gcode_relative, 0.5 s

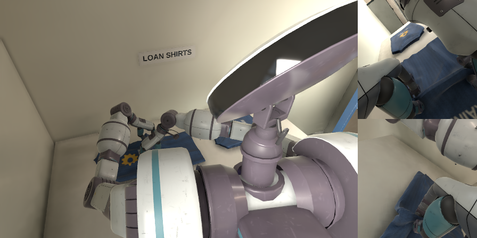R 604 243 73, 0 0 -100, -21 98 0, 1, tips 18 50 152, 25 70 154, 5 71 153. L 745 268 74, 2 1 -100, -20 98 0, 2, tips 22 -49 152, 30 -72 154, 6 -71 153. Base. Camera -206 192 959, 78 -9 -62, -12 -99 -1

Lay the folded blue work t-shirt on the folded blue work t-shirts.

T1 G91 G1 X-0.6 Y2.2 Z47.4 A0.0 B0.0 C0.0 S0.6
T2 G91 G1 X-0.2 Y2.7 Z47.0 A0.5 B-1.4 C0.1 S0.0
